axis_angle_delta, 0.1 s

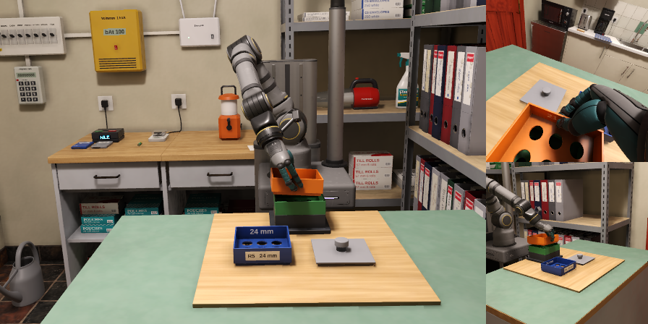R 463 -6 133, -4 48 -88, 99 -8 -9, 0, tips 12 33 104, 18 42 105, 3 45 105. Base. Camera 1548 -86 467, -97 -4 -25, -4 100 -3

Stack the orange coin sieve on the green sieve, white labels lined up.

position: -0.1 0.5 -0.8; rotation: -0.99 0.08 -0.06 0.5; thumb: 0.5 3.0 -1.7; index: -0.3 -1.9 -1.0; middle: 0.2 -0.9 -0.4
base: 0.0 0.0 0.0
